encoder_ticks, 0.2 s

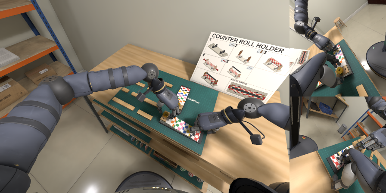R joints 93 87 -122 124 111 -44 -67, 323 -275 25, 0 2 -100, 8 100 2, 34, tips 15 13 110, 15 80 110, 7 43 74, -10 40 66, -21 39 60. L joints 77 9 -89 87 104 -63 -50, 410 -122 72, 1 1 -100, 51 86 1, 36, tips 15 -21 124, 24 -72 126, 6 -72 125, -10 -40 64, -22 -39 58. Torso joints 714. Base. Head -3 51. Camera 125 -4 560, 63 -4 -78, -6 -100 0
3107,3039,662,3463,3315,1544,1282,34,15,13,110,15,80,110,7,43,74,-10,40,66,-21,39,60,2923,2150,1039,3033,3234,1329,1478,36,15,-21,124,24,-72,126,6,-72,125,-10,-40,64,-22,-39,58,714,0,0,2048,2010,2629

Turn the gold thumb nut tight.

3104,3030,657,3461,3298,1550,1296,38,15,13,110,14,88,113,7,43,74,-10,40,66,-21,39,60,2945,2203,998,3150,3076,1464,1822,37,15,-21,124,24,-73,126,6,-73,125,-10,-40,65,-21,-39,59,714,0,0,2048,2010,2629
